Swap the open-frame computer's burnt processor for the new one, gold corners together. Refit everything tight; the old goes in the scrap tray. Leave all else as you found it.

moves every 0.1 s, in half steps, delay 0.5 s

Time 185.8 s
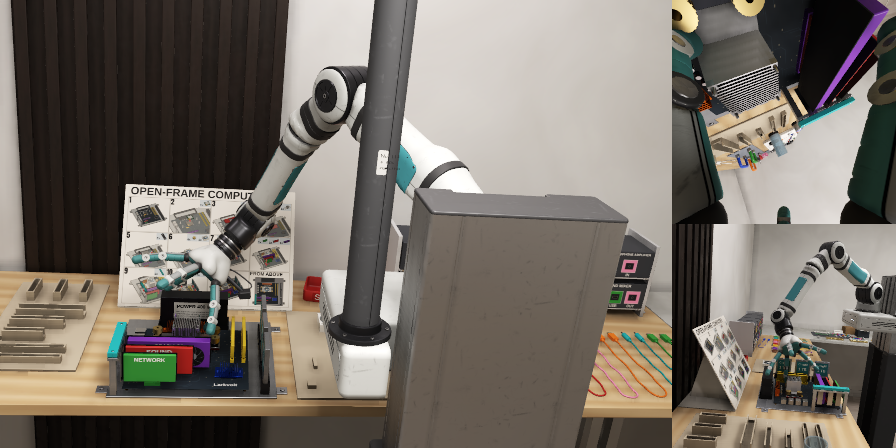C520 R431675594439567457445425462158t500388631i613463629m570596629r431595629l387464629e513554572

R497498476
R490498478t500497496
R482496481
R475496489
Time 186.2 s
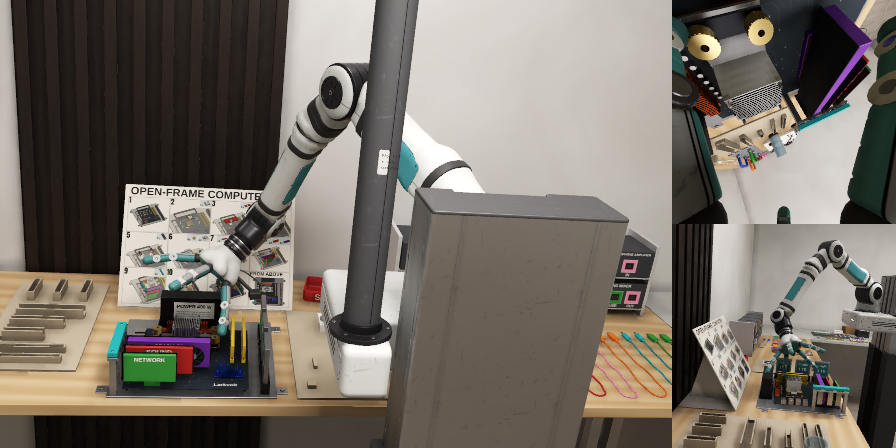C520 R436675594439567458445426461158t500381627i613463629m570596629r431595629l387464629e514552572

R473496502
R478498513
R485496525
R492498530
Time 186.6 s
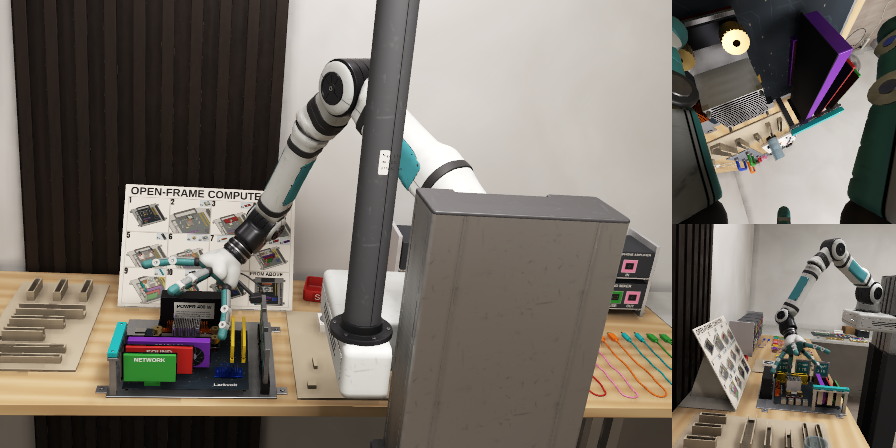C520 R436676589440568458444426462158t500382626i613463629m570596629r431595629l387464629e513550570

R500498523
Rt500491493
Rt500491492
Rt500491492
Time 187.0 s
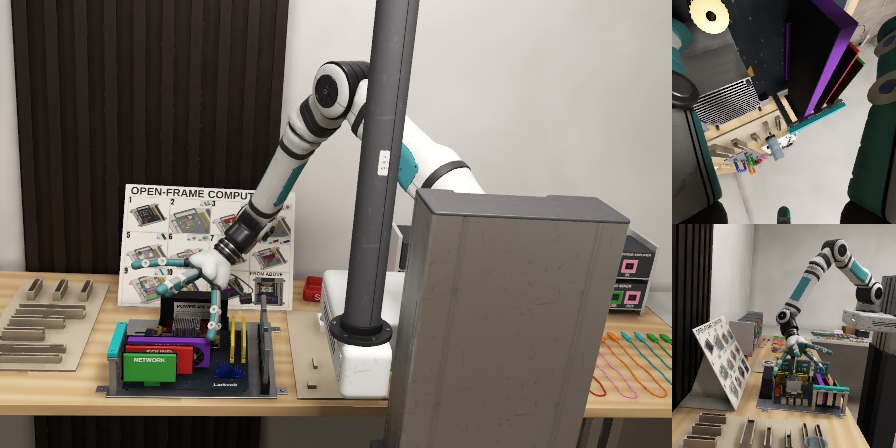C520 R431675588440567457443426464158t500384627i613463629m570596629r431595629l387464629e511552570

hold
R513500506t500490491
R520500514
R526502513t500489490
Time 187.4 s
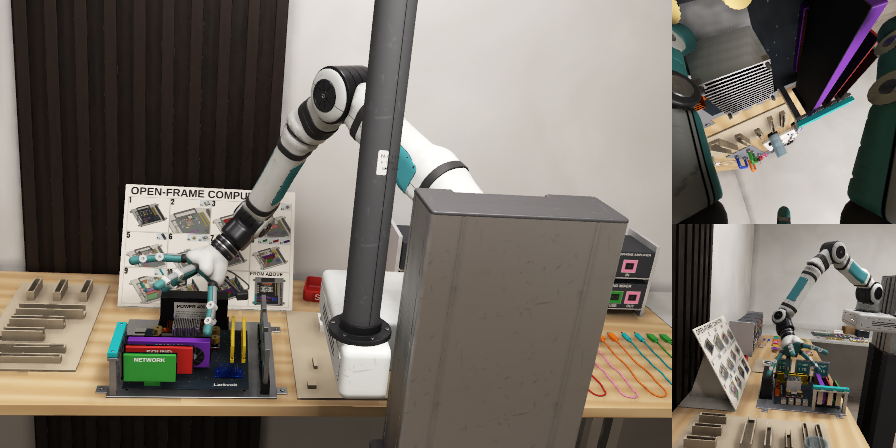C520 R429675592439567457445425463158t500386629i613463629m570596629r431595629l387464629e511554571

R529500506t500490490
R527498495t500491491
R524498486
R517498481
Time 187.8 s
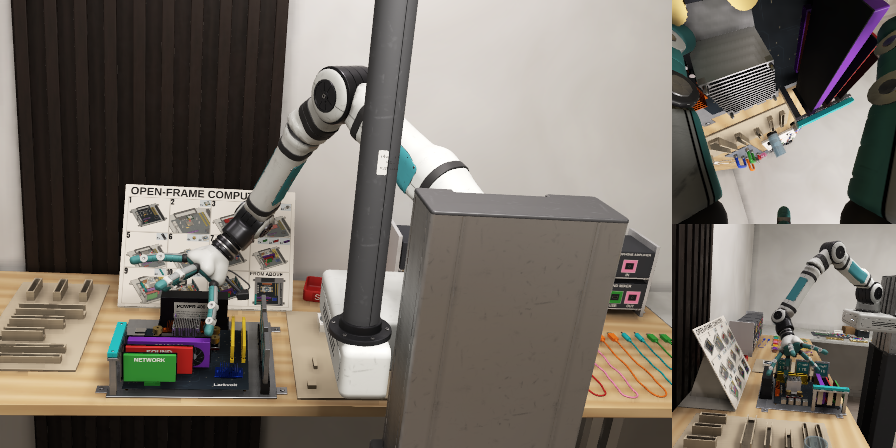C520 R430675592439567457446425462158t500386629i613463629m570596629r431595629l387464629e511554571

R510498478
R501498474t500493492
R494498474
R485496479
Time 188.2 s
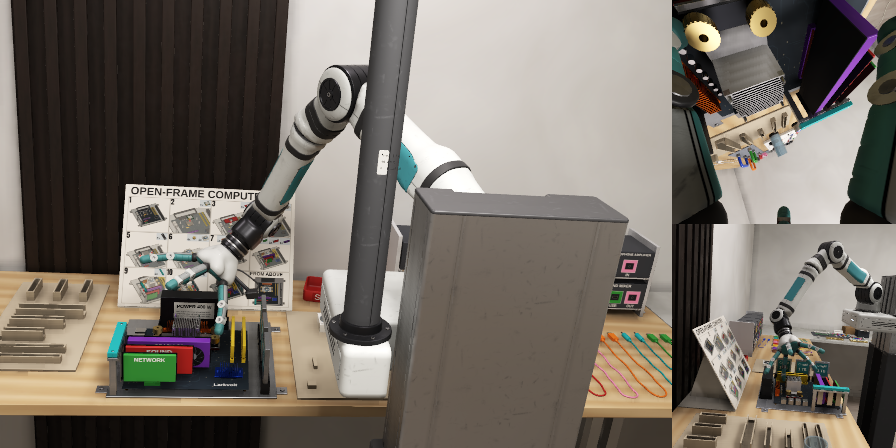C520 R435675594439567458446426461158t500382627i613463629m570596629r431595629l387464629e514552572

R478496485
R473498497t500493493
R475498508
R480496521t500493492
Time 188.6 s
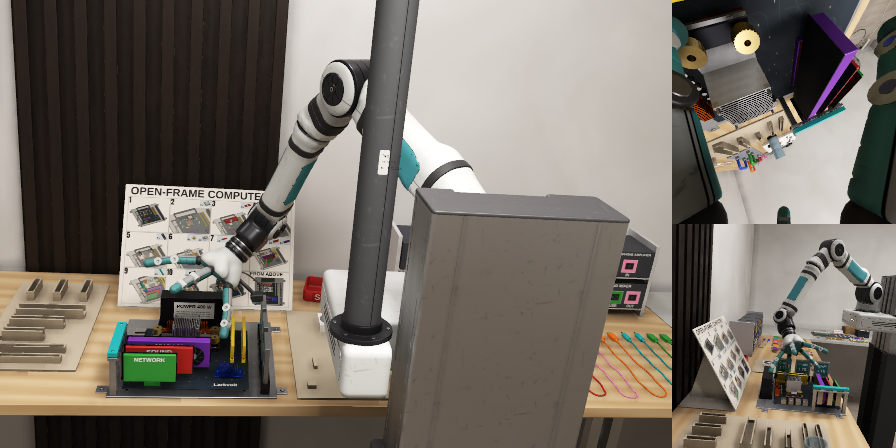C520 R437676590440568458444426461158t500382626i613463629m570596629r431595629l387464629e514550571

R490496531
R506498534
R519500528
R527500519t500488489
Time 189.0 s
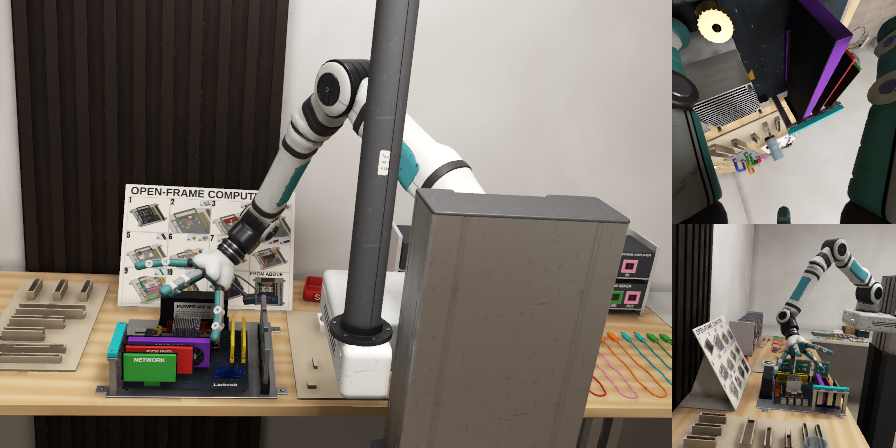C520 R432676587440568458443426463158t500383627i613463629m570596629r431595629l387464629e511552569

R532502507t500487489
R529500494t500488489
R524498486
R517498481
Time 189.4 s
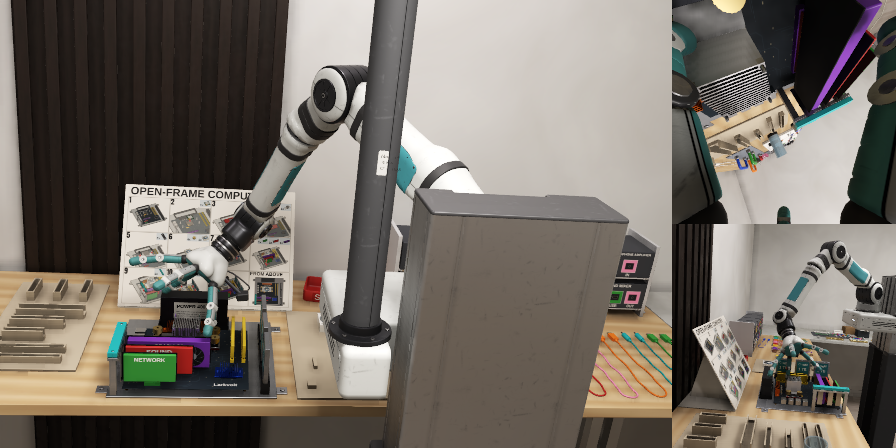C520 R430675592439566457445425463158t500387629i613463629m570596629r431595629l387464629e512554572

R511498475
R501498474
R492498475
R485496479
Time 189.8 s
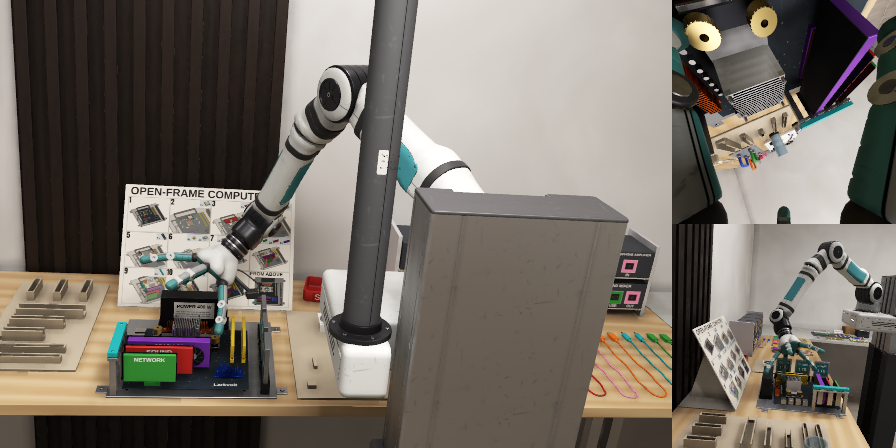C520 R435675595439567458446426461158t500383627i613463629m570596629r431595629l387464629e514552573

R478496485t500492491
R475496496
R475496508t500492491
R480496521
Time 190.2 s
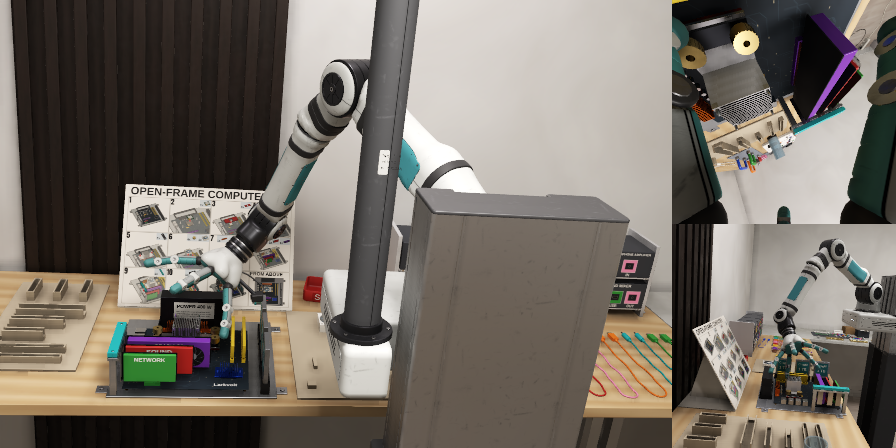C520 R437676590440568458444427461158t500382626i613463629m570596629r431595629l387464629e513550571

R489498529
R505500532
R519500528
R529500518t500488489
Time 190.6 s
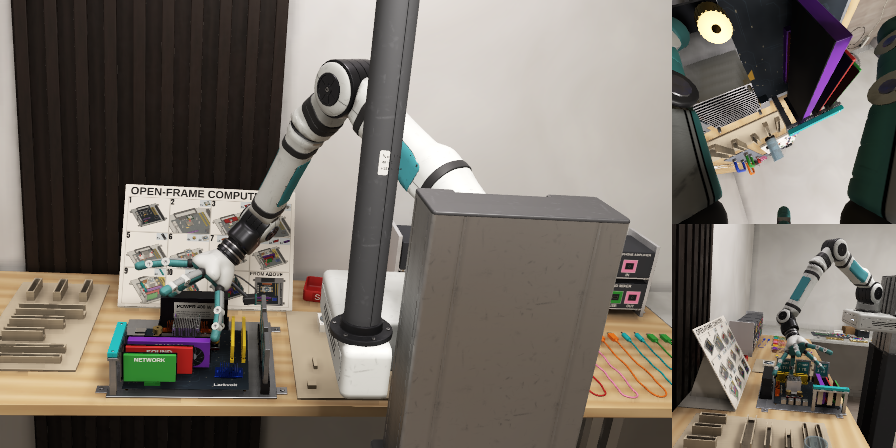C520 R432676587440567457443426463158t500383627i613463629m570596629r431595629l387464629e511552569

R534502506t500487489
R529500494
R525498488
R517496481
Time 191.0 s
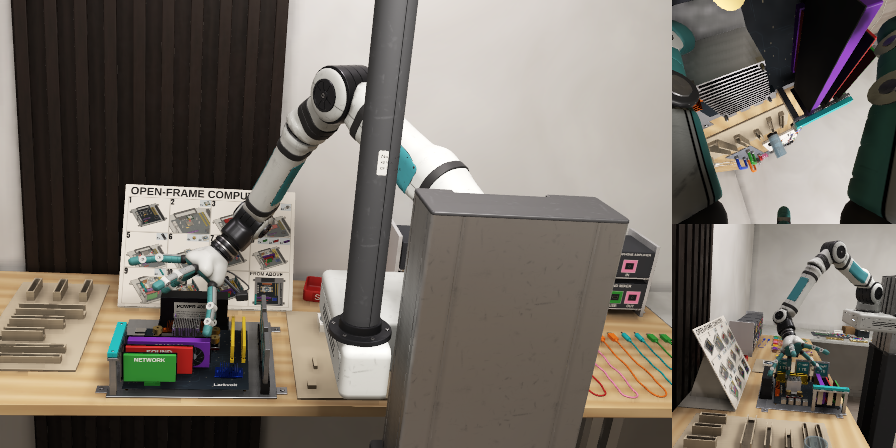C520 R429675592439567457444425463158t500386628i613463629m570596629r431595629l387464629e511554571

R510498478
R500498477t500492491
R491498477
R486498480t500493492
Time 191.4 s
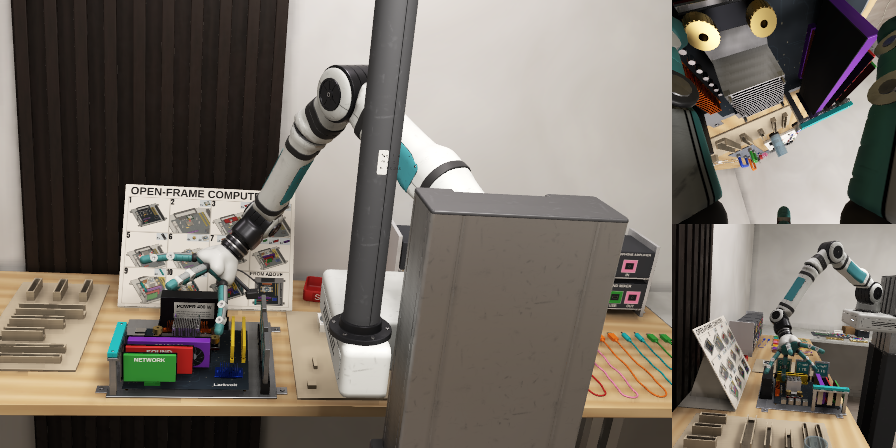C520 R435676594439567458445426461158t500381626i613463629m570596629r431595629l387464629e514552573

R479496484
R475496496t500493492
R474496511t500493492
R481498523
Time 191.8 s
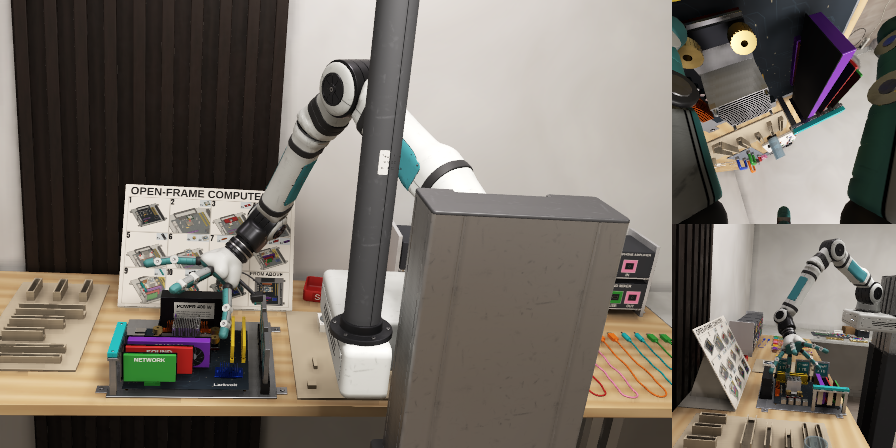C520 R437676590440568458444426462158t500381626i613463629m570596629r431595629l387464629e513550571

R489498532
R497498527
R503500517
hold
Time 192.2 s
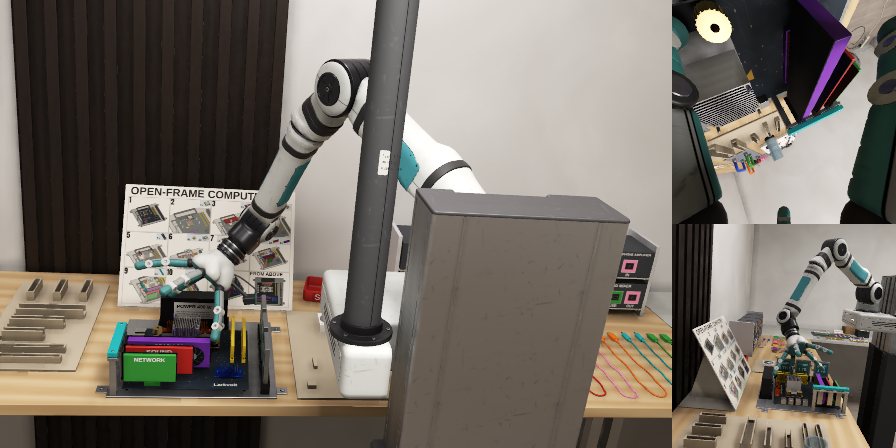C520 R433675587440568458444426463158t500382627i613463629m570596629r431595629l387464629e512551569

hold
R509500504
R509498507t500490490
R501498506
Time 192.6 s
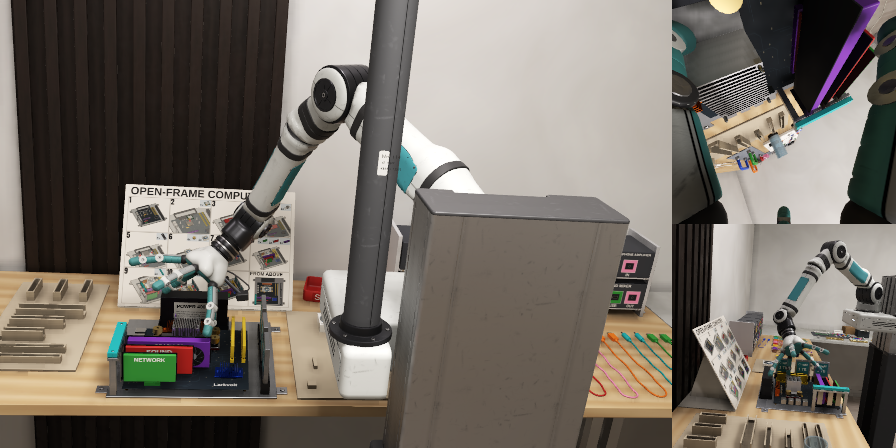C520 R429675591439567457444426464158t500386629i613463629m570596629r431595629l387464629e511554571

R496498500
R504498495
R518498494t500497498
R527500495t500498499
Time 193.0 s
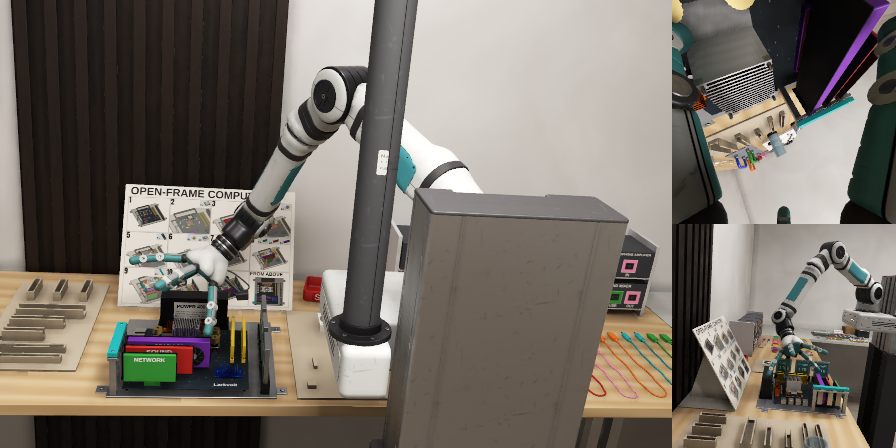C520 R429675592439566457445425462158t500385628i613463629m570596629r431595629l387464629e511554571

R535500496
R534500499t500494496
R532502502t500491493
R527502503t500487490
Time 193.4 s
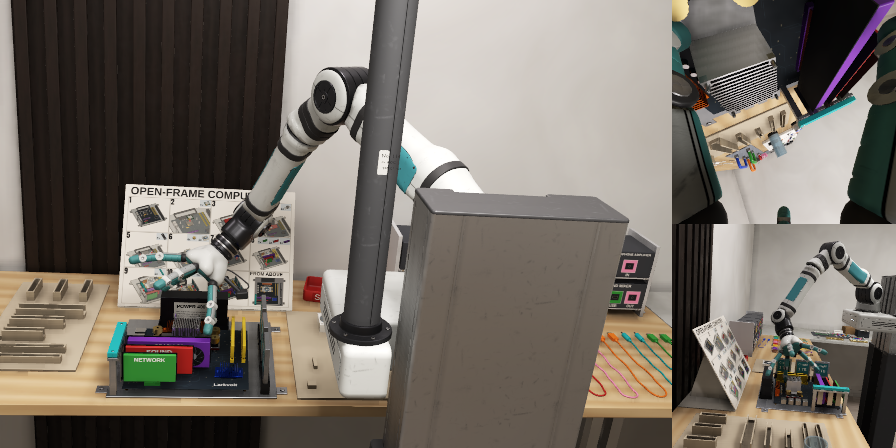C520 R429675592439567457445426462158t500384627i613463629m570596629r431595629l387464629e511554571

R524502502t500484487
Rt500480484
Rt500478481
R518502499t500476479
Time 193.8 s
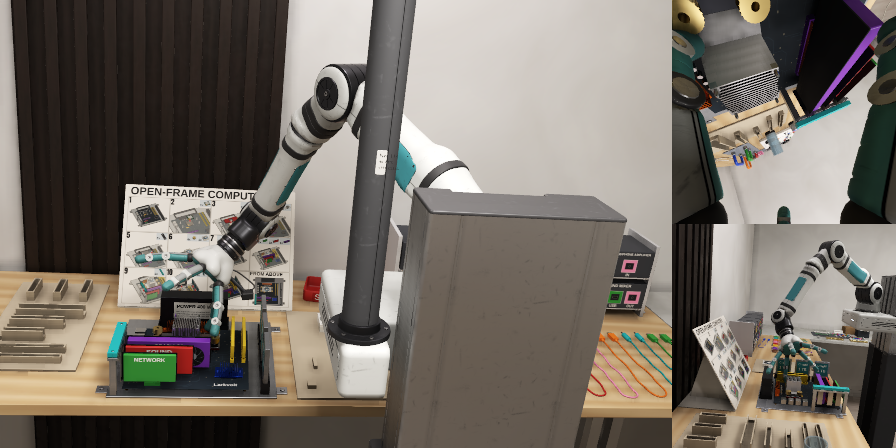C520 R432675593438566457449425459158t500392634i613463629m570596629r431595629l387464629e513553572

Rt500474477
Rt500473475
Rt500472473
R523506500t500472472
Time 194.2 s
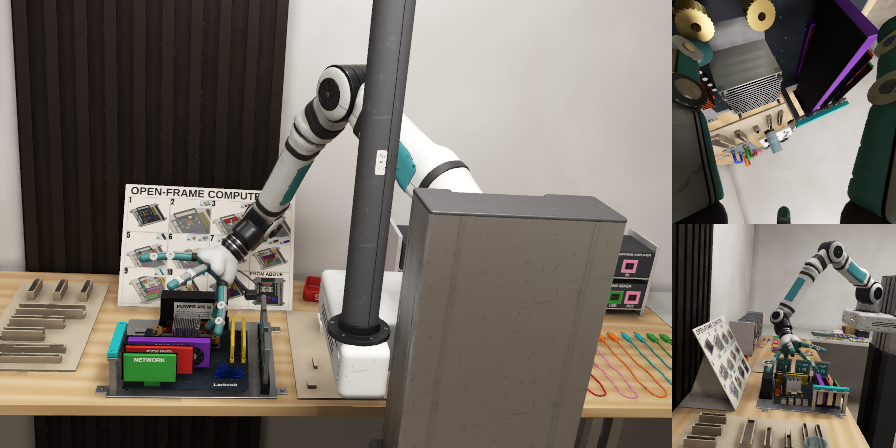C520 R433675594437564456450424459158t500395636i613463629m570596629r431595629l387464629e514553573

R526508501t500474473
R515498503t500482478
R503496505t500493493
R498500508t500499499
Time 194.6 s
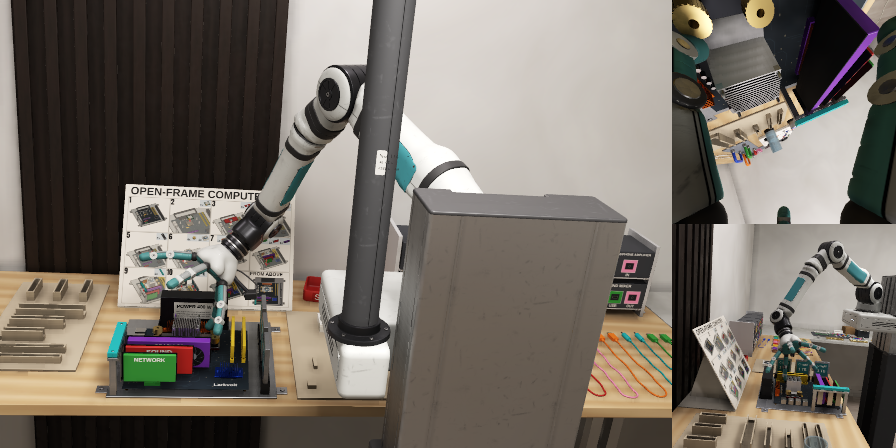C520 R433674594437564456450423459158t500392633i613463629m570596629r431595629l387464629e514553573

R497494506t500501500
R497476499
R496464481
R494480450
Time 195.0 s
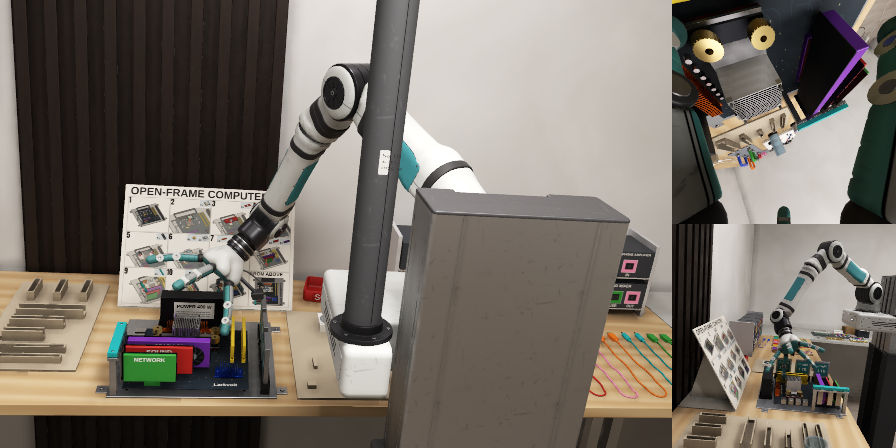C520 R437675595439567457446425462158t500382626i613463629m570596629r431595629l387464629e515552573

R492502435
R495520456
R502524483
R510518489
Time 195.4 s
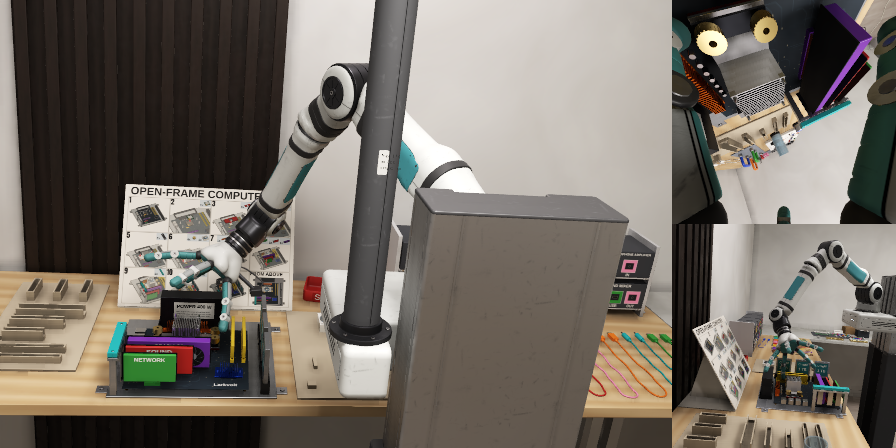C520 R436673596439567457445426462158t500384627i613463629m570596629r431595629l387464629e515552573

R517504485
R520498483
R521498481
R516498476
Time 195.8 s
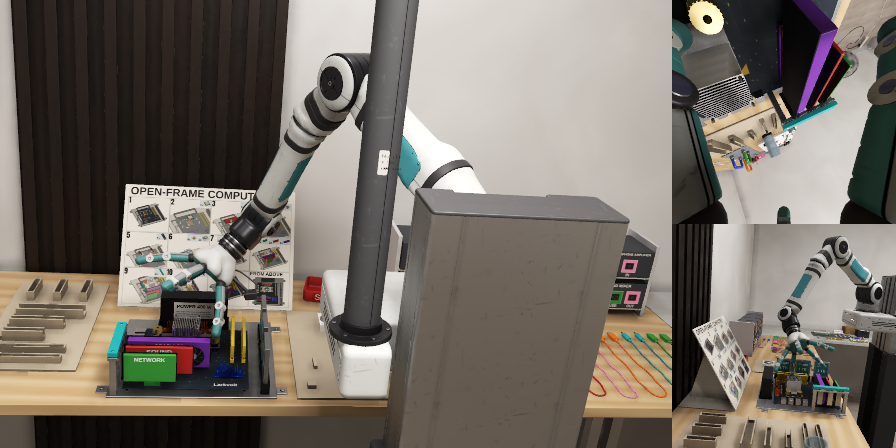C520 R434674586439567458445426462158t500384628i613463629m570596629r431595629l387464629e512549569

R506498475
R496498474
R489498477
R481498479
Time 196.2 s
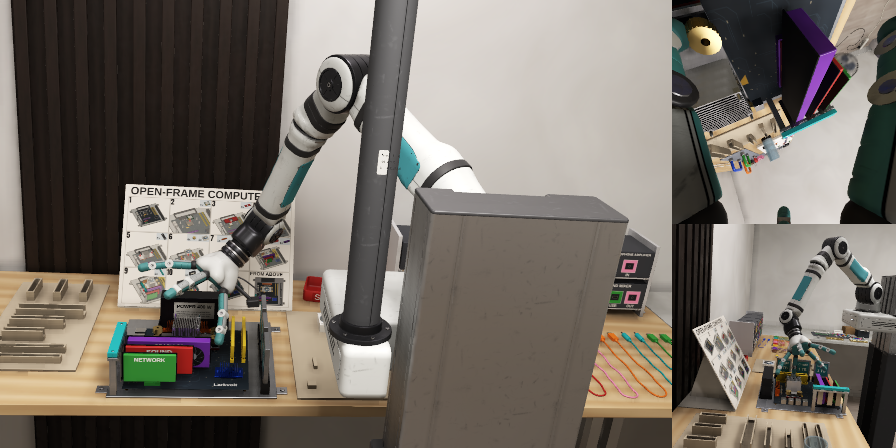C520 R437675584439567458445426461158t500383627i613463629m570596629r431595629l387464629e513547568

R474496487
R473496502
R478496513
R485498525t500498499
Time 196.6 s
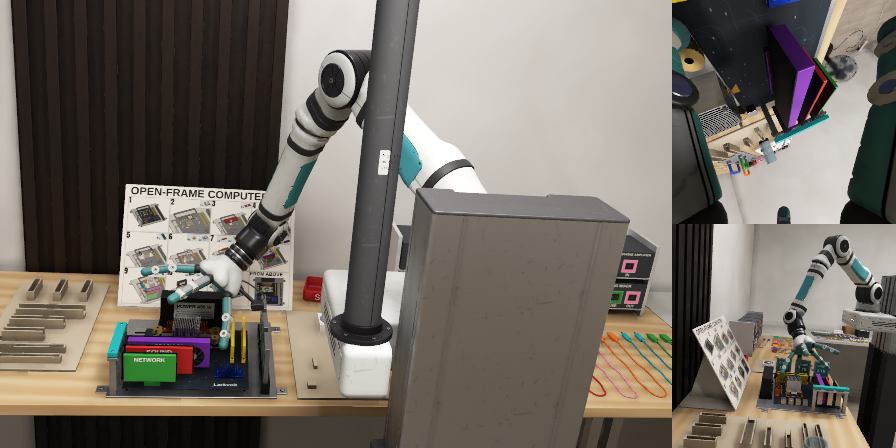C520 R438676580440568458444427461158t500383627i613463629m570596629r431595629l387464629e513546567

R495498531t500496498
R508500530t500493496
R520500523t500491494
R528500512t500490492
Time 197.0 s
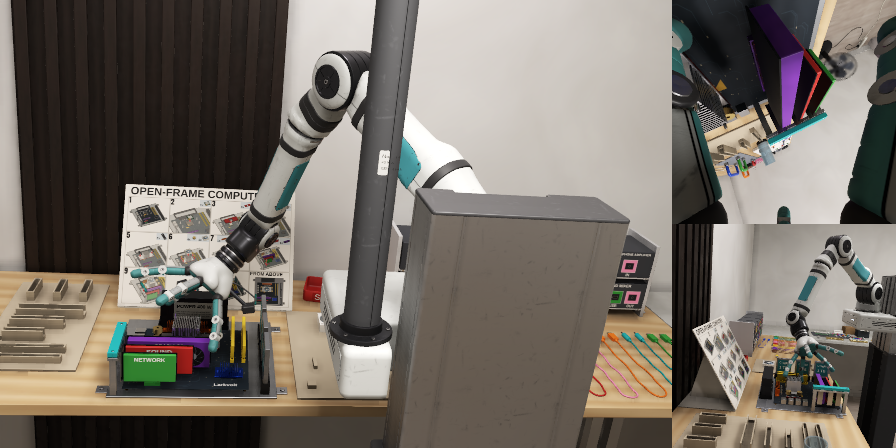C520 R434676577440568458443426463158t500384628i613463629m570596629r431595629l387464629e511547565

R531500501t500490491
R527500491t500493493
R523498484t500495495
R517498478
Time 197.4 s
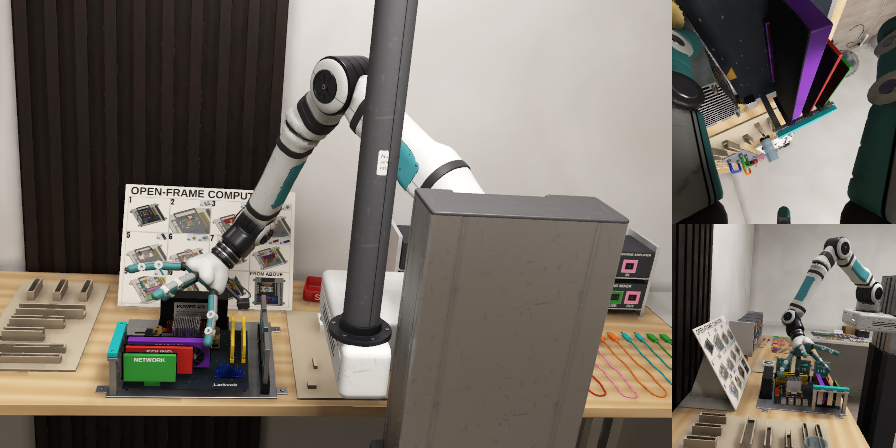C520 R432675583439567458445426462158t500389632i613463629m570596629r431595629l387464629e511549568

R506498475t500497495
R497498476t500498496
R491498480
R481496483
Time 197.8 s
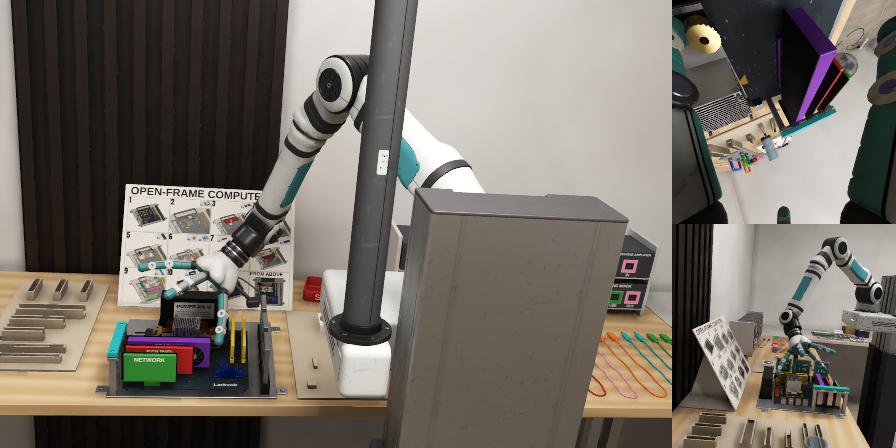C520 R436675584439567458446426461158t500382627i613463629m570596629r431595629l387464629e513548569

R475496489t500496495
R473496502
R478498513
R485498522
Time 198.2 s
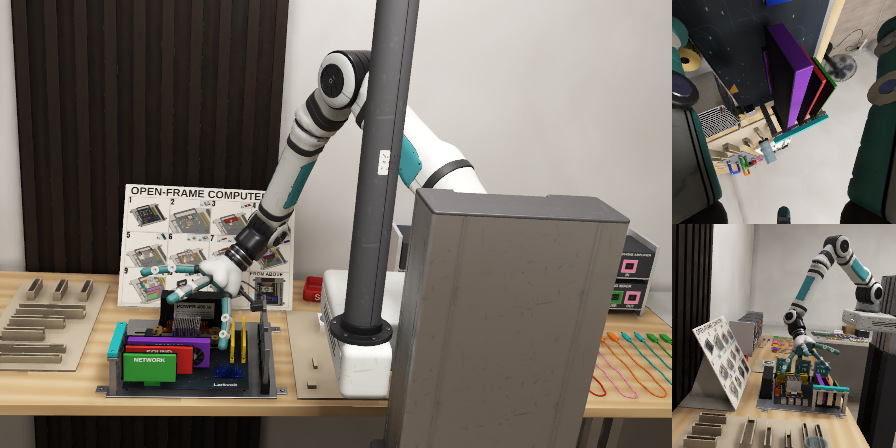C520 R438676580440568458444426462158t500382627i613463629m570596629r431595629l387464629e513546567

R496498528t500491493
R510500529t500490492
R523502524t500488491
R530502515t500488490
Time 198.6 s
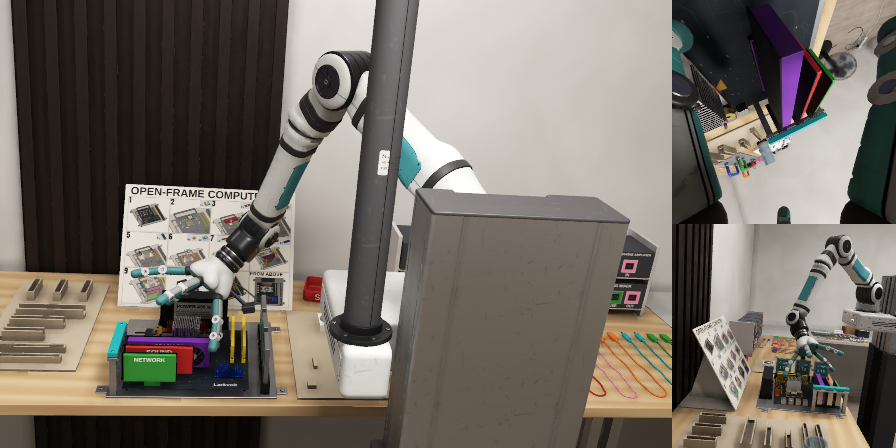C520 R434675577440567458444426463158t500386628i613463629m570596629r431595629l387464629e511547565

R530502503t500487490
R519498496t500490491
R509498495t500492491
hold
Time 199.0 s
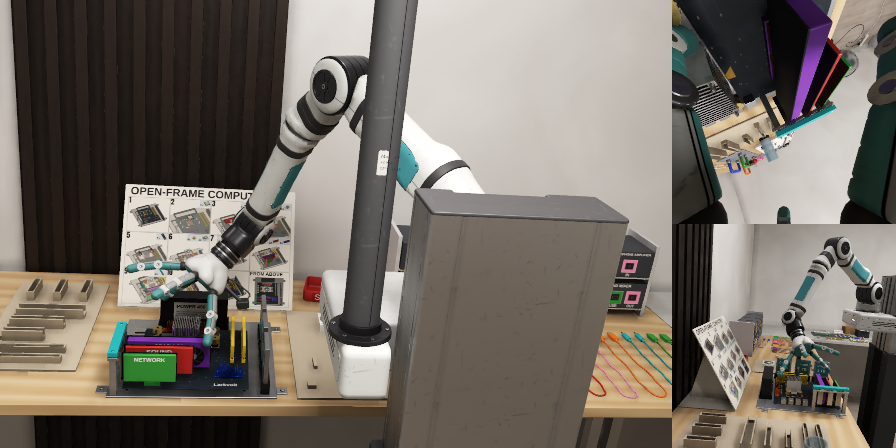C520 R431675583439567457445425462158t500388630i613463629m570596629r431595629l387464629e511549568

Rt500494493
R504498495
R511496491
R515496486t500494493
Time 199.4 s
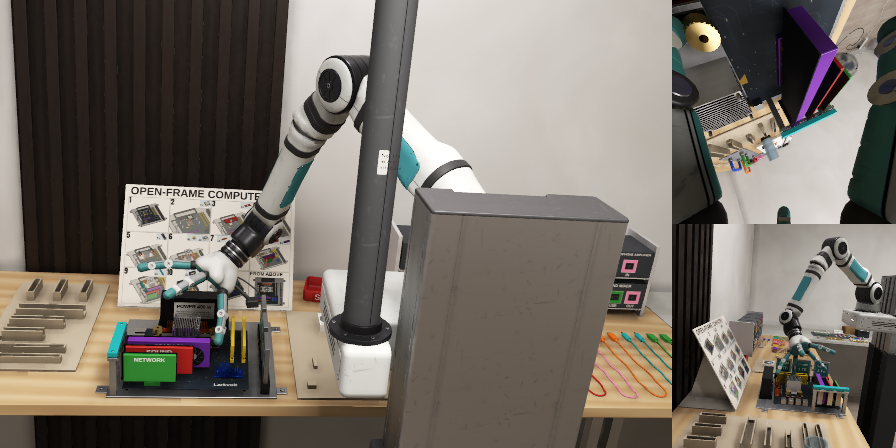C520 R436675584439567458445426461158t500380626i613463629m570596629r431595629l387464629e513548569

R513498479
R506498475
R498498473
R489498477
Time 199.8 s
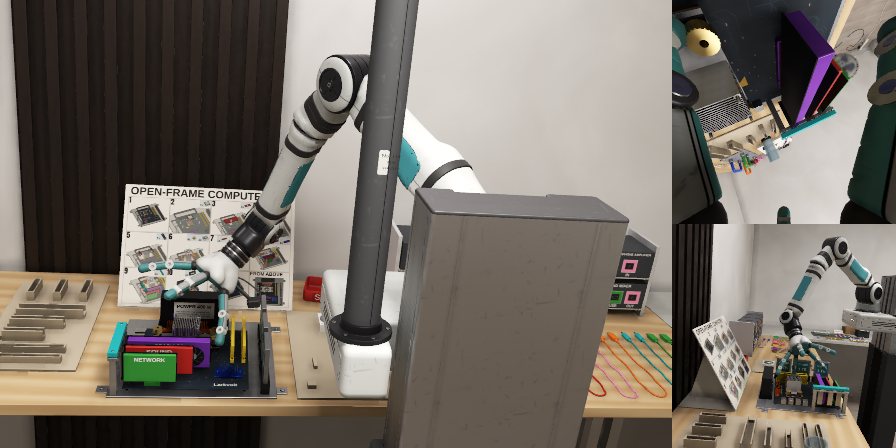C520 R437675584439567458445426461158t500382626i613463629m570596629r431595629l387464629e513548568

R480498482
R476496491
R476496503
R478496513
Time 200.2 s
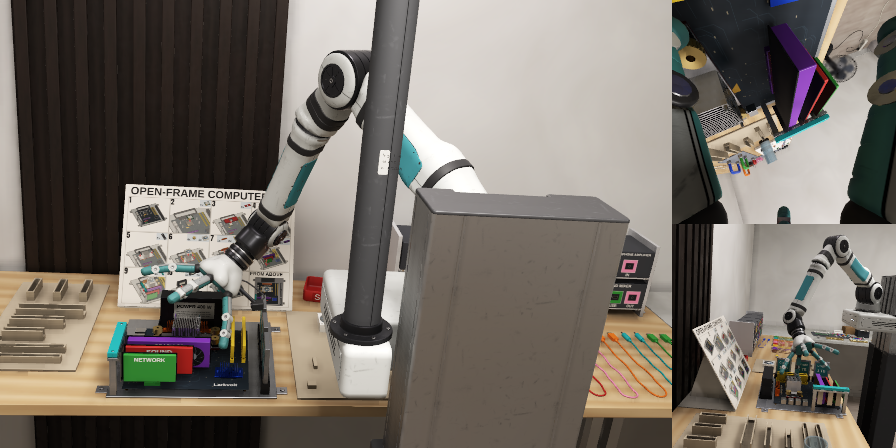C520 R438676580440568458444427461158t500383627i613463629m570596629r431595629l387464629e513546567

R482496525t500493493
R493498532
R509500532
R524500525t500490491
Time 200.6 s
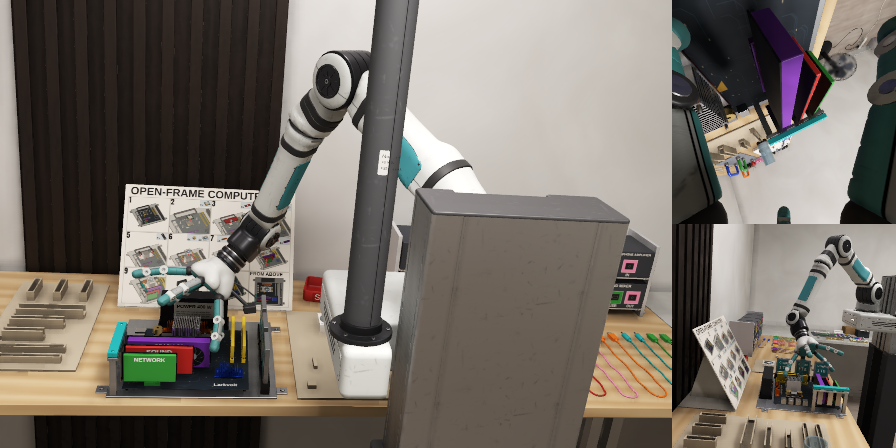C520 R434676577440568458443426463158t500383627i613463629m570596629r431595629l387464629e511547565

R531502514
R533502501t500488490
R527500491t500490491
R523498484t500491491
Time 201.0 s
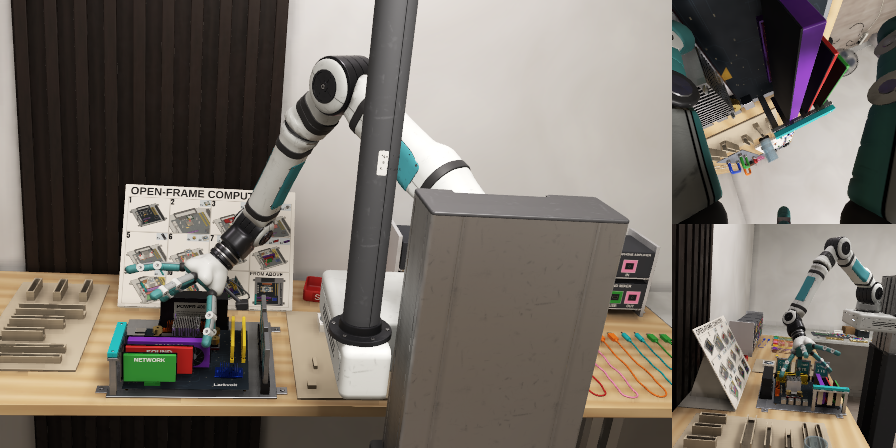C520 R431675582439567457445425463158t500386629i613463629m570596629r431595629l387464629e510549567

R516498479
R506498478t500493492
R497498476t500494493
R490498478
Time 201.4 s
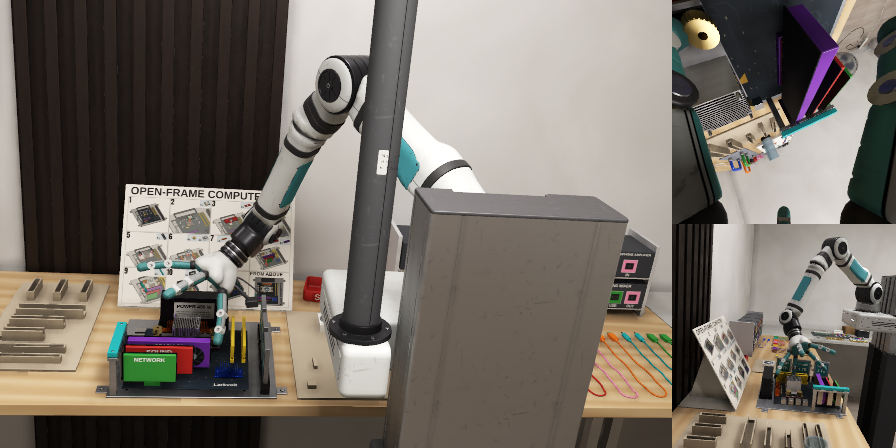C520 R436675584439567458446426461158t500382627i613463629m570596629r431595629l387464629e512549569

R483498482
R477498488t500494493
R473496502t500494493
R478498513t500494493
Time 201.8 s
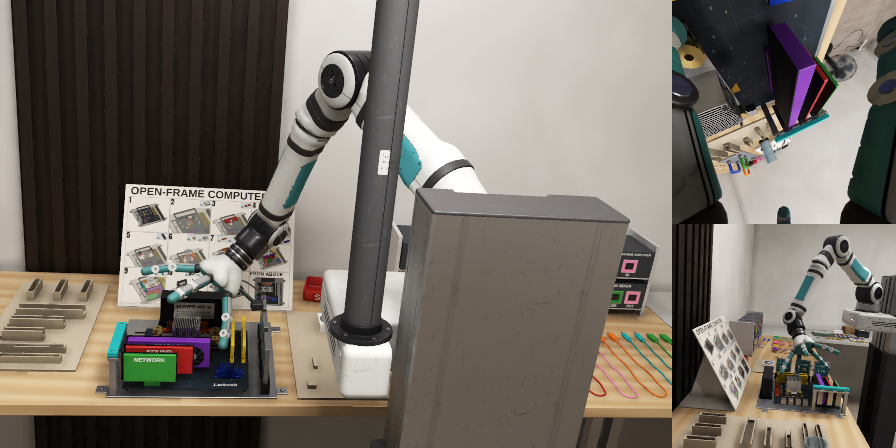C520 R438675580440568458444426462158t500381626i613463629m570596629r431595629l387464629e513546567

R483496526
R495498531
R509498532
R523500524t500490491
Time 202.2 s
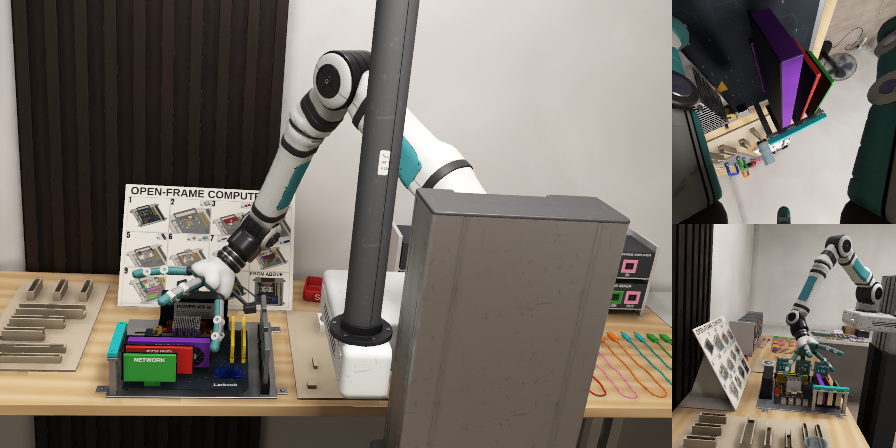C520 R434676577440568458443426463158t500383627i613463629m570596629r431595629l387464629e511547565

R530502512t500488489
R532502502t500487489
R527500491t500489490
R523500484t500490490
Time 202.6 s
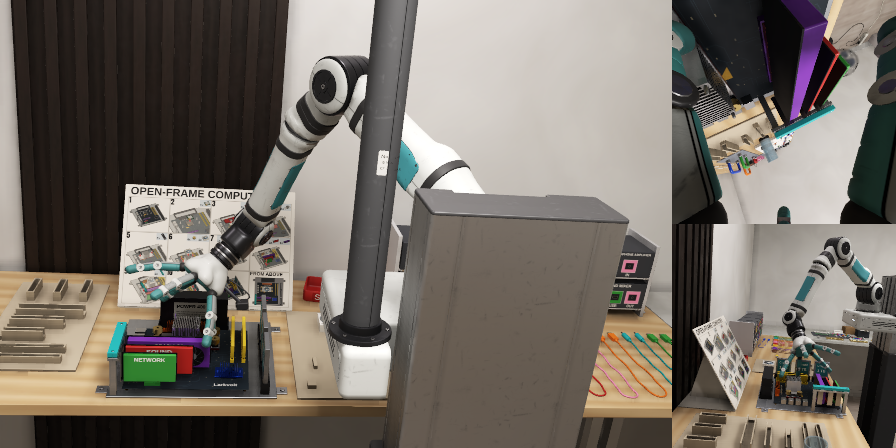C520 R431675581439567457444425463158t500387629i613463629m570596629r431595629l387464629e510549566

R516500479
R506498475
R498498473
R490498476t500492491
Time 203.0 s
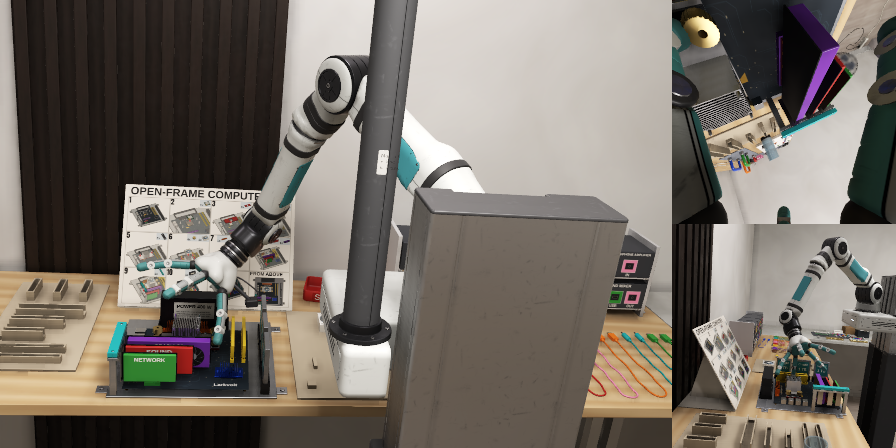C520 R436675584439567458446426461158t500382627i613463629m570596629r431595629l387464629e513548569

R482498481
R475496489
R474496504
R478498513t500492491
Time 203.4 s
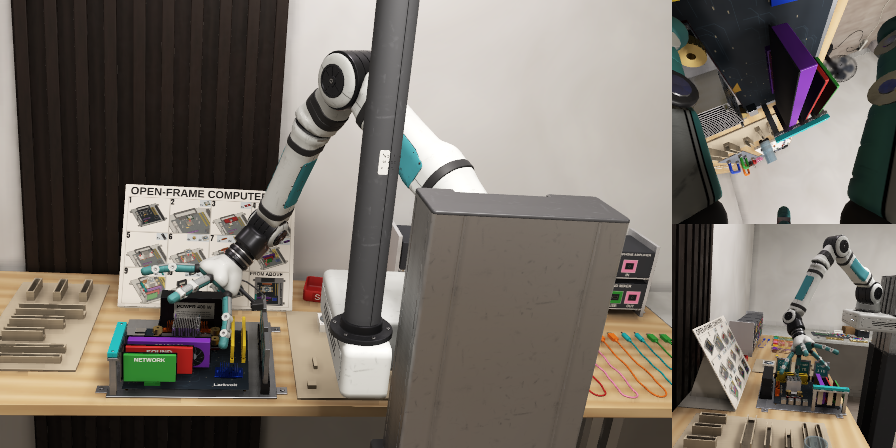C520 R438675580440568458444427461158t500382626i613463629m570596629r431595629l387464629e513546567

R483498526
R492496530
R498498524
Rt500489490
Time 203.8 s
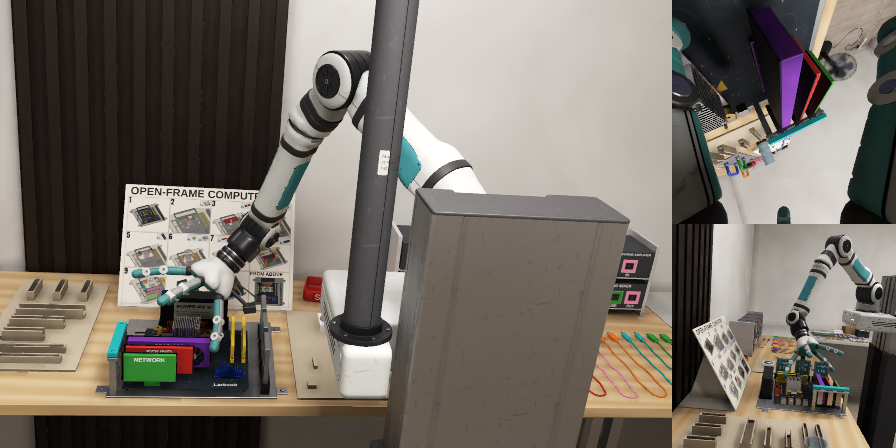C520 R434675577440568458443426463158t500382627i613463629m570596629r431595629l387464629e511546565

R507502508
Rt500488490
Rt500488490
R508500502t500488490
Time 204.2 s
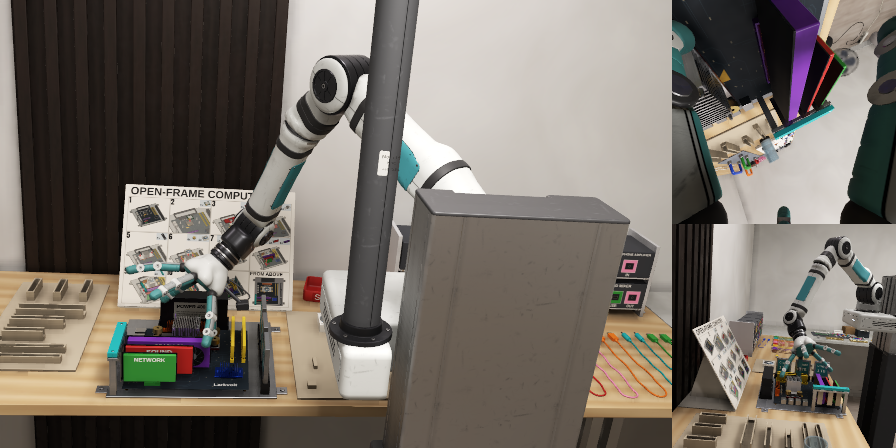C520 R431675580439567457443426465158t500386628i613463629m570596629r431595629l387464629e510549566

R507500505t500489490
R499500503t500490490
R499498498t500491490
R510498497t500492491
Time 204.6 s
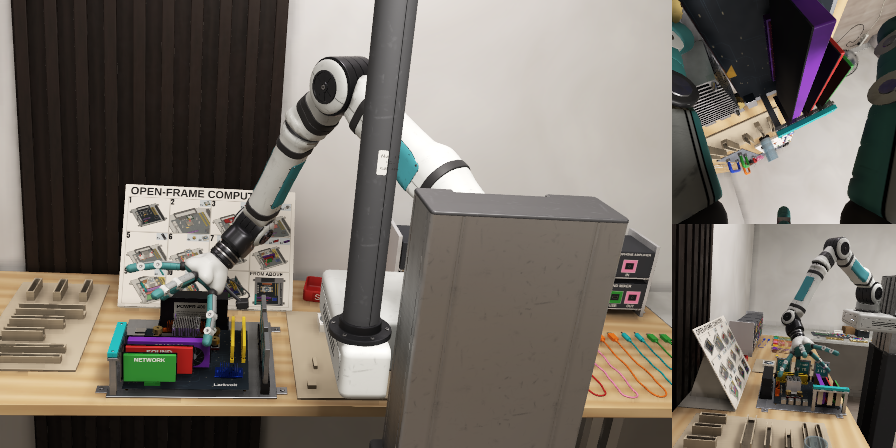C520 R431675581439567457445425463158t500384628i613463629m570596629r431595629l387464629e510549567

R521498497t500493492
R530500496
R536500498
R536502502t500490490
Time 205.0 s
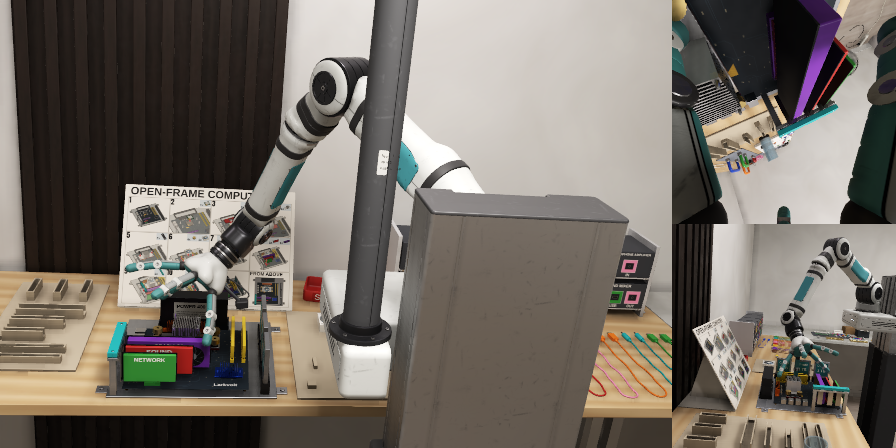C520 R430675582439567457445426462158t500382627i613463629m570596629r431595629l387464629e510550567

R534502506
R528502504t500485487
R524504502t500483486
Rt500482485
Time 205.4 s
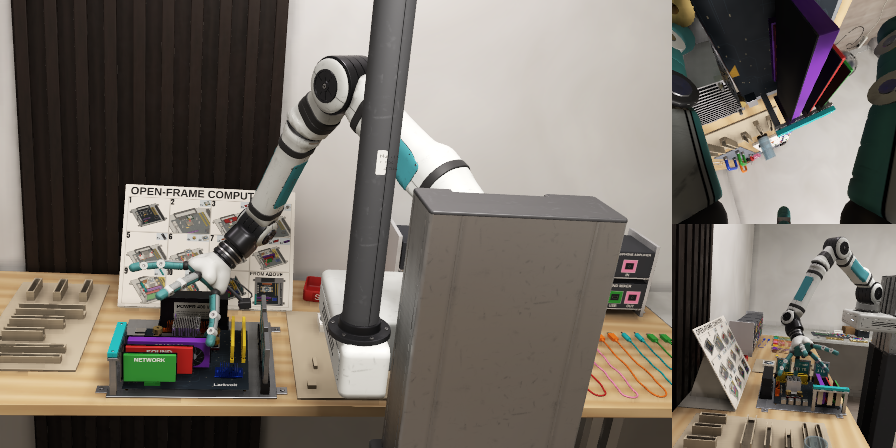C520 R433675582438565457448424460158t500387630i613463629m570596629r431595629l387464629e511549568

Rt500480484
Rt500480483
Rt500479482
Rt500479481
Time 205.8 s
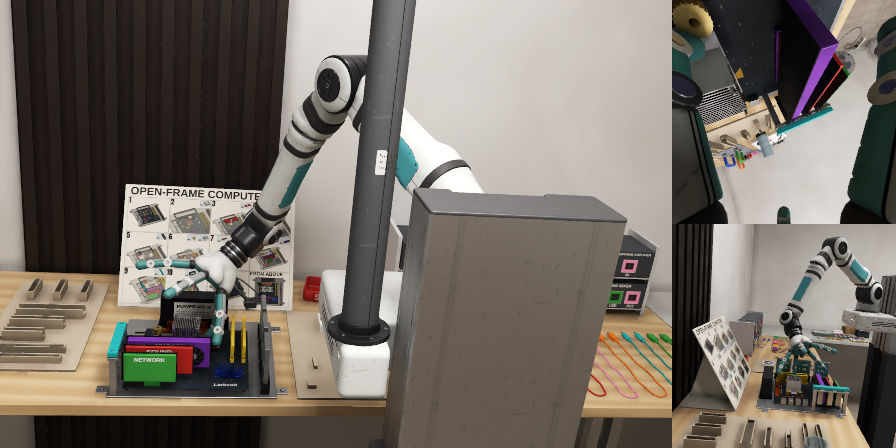C520 R435674584437565456450424459158t500392632i613463629m570596629r431595629l387464629e513549569

R511506498
R497506502t500479480
R487506505t500479480
R485502506t500486484
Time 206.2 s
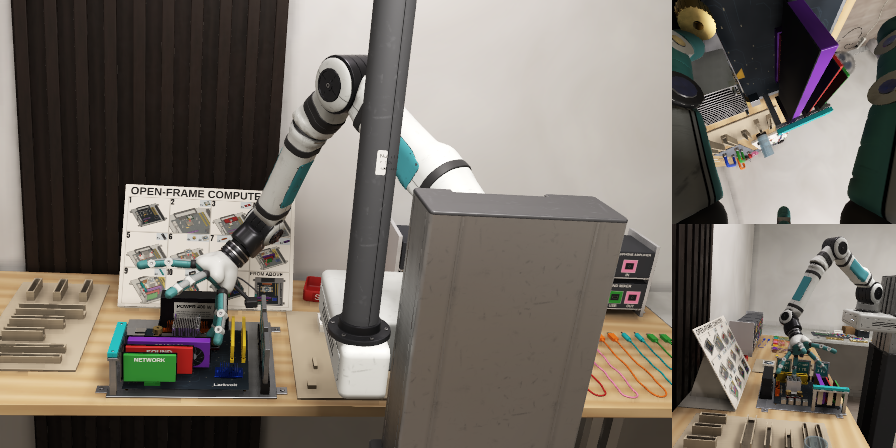C520 R435674584437565457450424459158t500390632i613463629m570596629r431595629l387464629e513548569

R482496497t500492492
R483496480t500499499
R496498477t500501500
R514498487
